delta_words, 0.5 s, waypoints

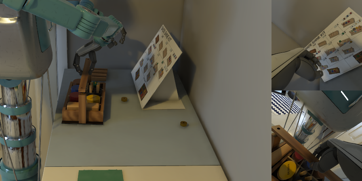R -178 639 1571, -1 100 -1, -100 -1 -2, 20, tips 15 28 125, 24 63 126, 6 64 125. L -52 586 1832, 27 96 11, -89 29 -35, 13, tips 15 -33 124, 24 -61 125, 6 -61 125. Base. Camera 800, 2 41 91, 100 -5 0

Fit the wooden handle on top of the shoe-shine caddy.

R down 14 close 15t502521493i498488496m500491496 L right 0 close 1i500500501m500500500 B500500500
